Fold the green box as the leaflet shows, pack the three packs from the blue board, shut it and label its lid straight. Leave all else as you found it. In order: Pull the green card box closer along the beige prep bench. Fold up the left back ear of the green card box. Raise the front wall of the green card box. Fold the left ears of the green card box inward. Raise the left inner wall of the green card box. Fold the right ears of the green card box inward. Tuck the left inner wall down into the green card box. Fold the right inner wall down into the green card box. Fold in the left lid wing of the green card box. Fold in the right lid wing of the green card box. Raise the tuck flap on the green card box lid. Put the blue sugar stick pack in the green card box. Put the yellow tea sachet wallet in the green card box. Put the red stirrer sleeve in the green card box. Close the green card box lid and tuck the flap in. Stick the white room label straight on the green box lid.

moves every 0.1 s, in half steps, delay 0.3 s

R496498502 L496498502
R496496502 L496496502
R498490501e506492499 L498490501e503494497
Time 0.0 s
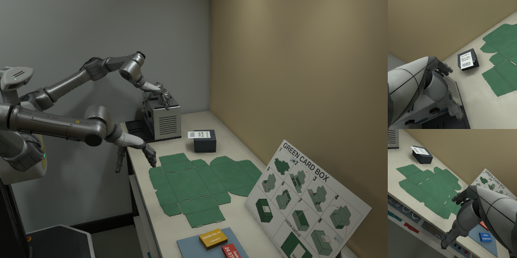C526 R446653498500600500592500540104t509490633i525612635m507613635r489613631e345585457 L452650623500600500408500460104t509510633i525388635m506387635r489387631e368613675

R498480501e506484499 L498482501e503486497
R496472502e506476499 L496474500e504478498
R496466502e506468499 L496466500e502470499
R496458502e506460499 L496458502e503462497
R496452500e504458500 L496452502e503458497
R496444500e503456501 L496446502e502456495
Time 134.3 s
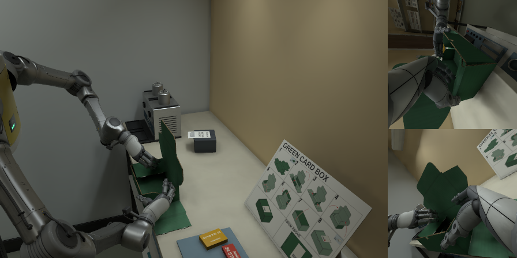C526 R460686507469508595591473532104t509489633i525609636m507611636r494613631e416642391 L454687557569567527464500593045t514480634i525418635m506419635r488418631e359617627

Rt500519502i500495501
Rt499512502m499495500r495494501
Rt499504501i500504499m499498500r495491502 Li499500500
Rt499499500i500507498m499500500 L501504502t500498500i500503500m500503500r500503500
Rt499498499i500509498m499502500 L503518507t501495500i500505500m500505500r500505500
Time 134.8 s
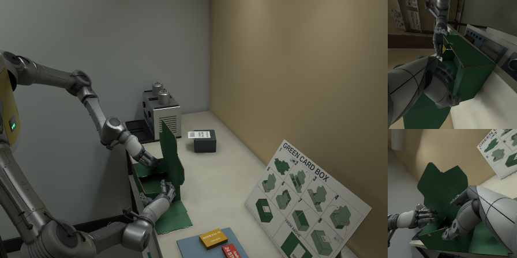C526 R460686507469509595591473532082t511503636i524596639m507606636r493612630e416642391 L454687557569567527464500593045t514480634i525419635m506419635r488418631e359617627

Rt499497499i501509498 L506526513500502500500i500505500m500505500r500505500
Rt499496499i501508498 L504524514t501496500i499500500m500505500r500505500
Rm500502500 L501520513t501497500i500498500m500505500r500505500
Rt499497499i500506498 L501516513t500497500m500505500r500505500
L501512513501500497500t501497500m500505500r500505500
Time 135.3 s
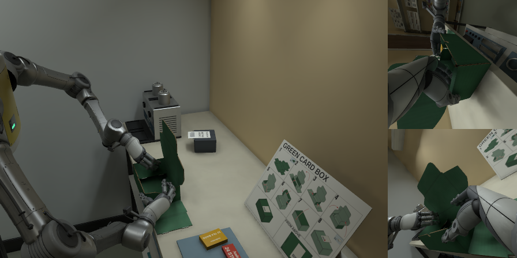C526 R461686507469508595591473532090t510498635i524602638m507606636r493610630e416642391 L455691559570567526465500594036t514475634i525422636m506425635r488424631e357621626

L502508510502500495500t501497500m500505500r500505500
Rt500499500 L501508508502500495500t501496501m500500499r500505500
L503506507502498495500t501497500m500500499r500505500
L504506505504498494500t501496500r500505500
L504504498502500495500t501495500m500501500r500505500
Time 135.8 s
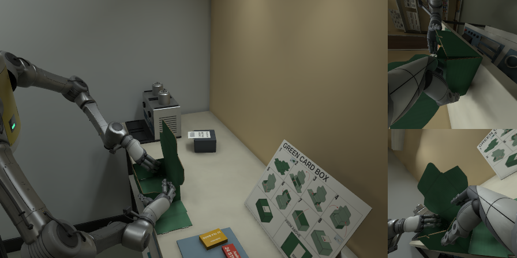C526 R461686507469508595591473532096t509494634i524603637m507608636r493610630e416642391 L455694561571565526465500594030t515471634i525420636m506429636r488432631e354625625

Ri501506498 L505502496m500500501r500500499
L503502497501500497500t501496500m500499500r500499500
Lt500498499i500502499m500501499r500493500
Lt501487496i499508499m500505498
Lt502477491i499514497m500508497
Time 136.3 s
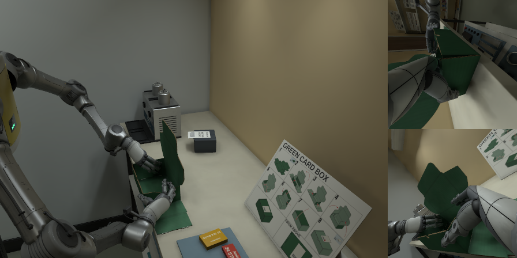C526 R461686507469508595591473532097t509493634i525604637m507608636r493610630e416642391 L456695561574562528465500594026t516466635i525420636m506427636r488435631e352628624

Lt502475490i499514497m500508497r500500499
Lt502477491i499509498m500506498r500503499
Lt500483493m500506498
Lt500485494i500504499m499508498
L500498496t499484494r500502500
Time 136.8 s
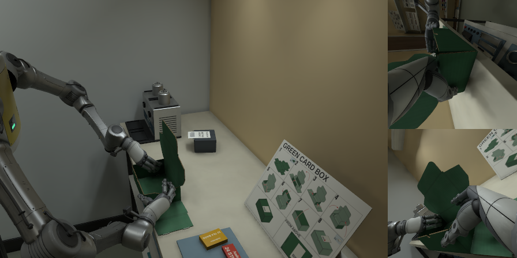C526 R460686507469509595591473532097t509493634i525604637m507608636r493609630e416642391 L456695562574561528465500594005t518454631i524433633m507433633r488431631e352629624

L501500497501500497500t499483493i500504499
L501502497t499482493i500505499m500508498r500502500
Rr496495501 L501502497t499482492m500509497r500503499
Lt499482493
Lt499482492i499506498m500510496
Lt499481492
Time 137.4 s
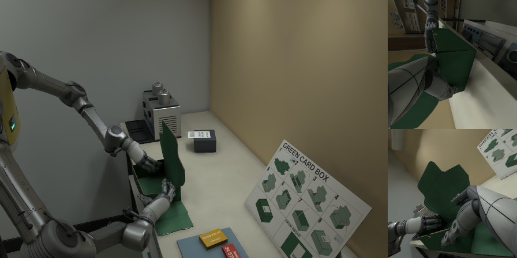C526 R460686507469509595591473532097t509493634i525604637m507608636r493609630e416642391 L457695562575560528465500594004t518454632i524434633m507434634r488434631e351630623

Lt499481492
Lt498481492
L501504497499500498500t497486494i500503499m499506498
L502510499500500496500t496490496i500500501m499505499
L504516498t496493497i500498501m500504499r501501500
L504522498t495495498i500497501m500505499
L502524499t495495499i500500499
L501524502t500493498m500502500
L501526502t500493498i500501500
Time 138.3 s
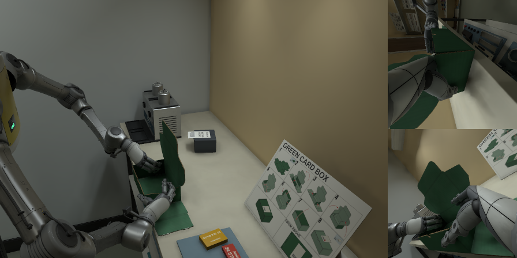C526 R460686507469509595591473532097t509493634i525604637m507608636r493609630e416642391 L457696562576559528465500594006t518456632i524432634m506435634r489434631e350633622

Lt500493498i500499501
Lt500494498
Rr496499501 Lt500494498
Rr496495501 Lt500494498r499500500
Lt500494498
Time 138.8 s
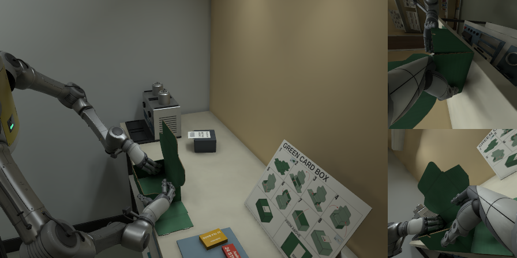C526 R460686507469508595591473532097t509493634i525604637m507608636r493609630e416642392 L456698561572563527464501593008t517457633i524432634m506435635r489434631e352630622

Rt500499500i500506499m499503500r496501501 Lt500494498
R498506501499500503500t500501500i500504499m499500500r496494501 Lt500494498
R496504500501500497500t500501500i500503499 Lt500494498
R494500501502500495500t500503501i500499500 Lt500495498
R491498499503500492500t500504501i500498500m500499500 Lt500495498
